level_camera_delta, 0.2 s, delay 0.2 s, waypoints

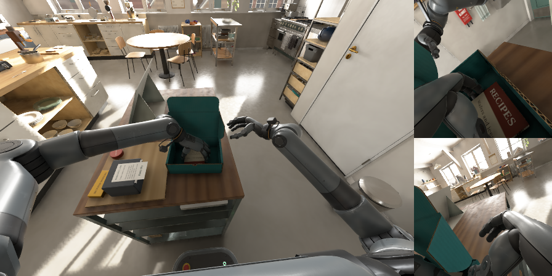R 112 424 450, -88 47 -1, -1 1 100, 56, tips 16 10 124, 27 83 125, 6 84 124, -16 83 121. L -50 534 378, 2 100 -1, -100 2 2, 91, tips 17 15 121, 28 -93 126, 6 -92 125, -17 -92 121. Base. Camera 1412, 0 72 69, 100 0 0

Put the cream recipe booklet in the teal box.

R500500500500501500501t500500500i500501500m500500500r500500500 L500500500500500500504t500502498i500497500m500497500r500497500 B500500500
